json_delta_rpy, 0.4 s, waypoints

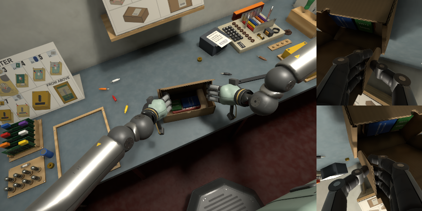R 530 -68 133, 80 18 -57, -1 96 29, 0, tips 0 -8 144, 23 7 146, 0 7 147, -23 8 147. L 572 136 130, 63 -51 -59, 42 86 -30, 0, tips 0 9 144, 23 -3 146, 0 -8 147, -23 -7 147. Base. Camera 179 243 763, 51 -11 -85, -38 -92 -11

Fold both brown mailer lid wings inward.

{"right": {"position": {"x": 0.4, "y": -0.7, "z": -2.2}, "rotation": {"roll": -0.2, "pitch": 0.2, "yaw": 0.2}, "thumb": {"thumb_x": 0.0, "thumb_y": 12.1, "thumb_z": -5.2}, "index": {"index_x": 0.0, "index_y": -5.3, "index_z": -2.4}, "middle": {"middle_x": 0.0, "middle_y": -11.1, "middle_z": -5.1}, "ring": {"ring_x": 0.0, "ring_y": -12.1, "ring_z": -5.1}}, "left": {"position": {"x": 0.0, "y": -0.1, "z": 0.4}, "rotation": {"roll": -0.2, "pitch": 0.0, "yaw": 0.1}, "grip": 0.03, "thumb": {"thumb_x": 0.0, "thumb_y": 1.9, "thumb_z": 0.1}, "index": {"index_x": 0.0, "index_y": -2.5, "index_z": 0.0}, "middle": {"middle_x": 0.0, "middle_y": -2.8, "middle_z": 0.1}, "ring": {"ring_x": 0.0, "ring_y": -2.5, "ring_z": -0.5}}}
